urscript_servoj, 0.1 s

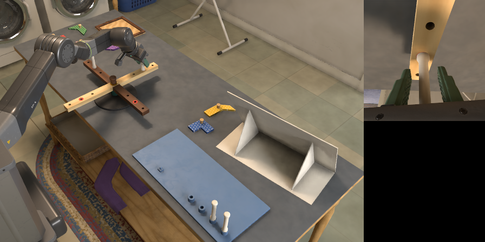R joints 60 84 20 -11 47 21, 421 -800 113, 13 -48 -87, 97 26 0, 38. Torso joints 541. Camera -813 -10 1128, 56 -46 -69, -64 -77 0
servoj([1.0394, 1.4699, 0.3494, -0.1868, 0.8208, 0.3583])
rq_move(167)
set_torso([0.541])

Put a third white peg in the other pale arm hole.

servoj([1.0377, 1.4213, 0.4215, -0.1921, 0.7975, 0.3667])
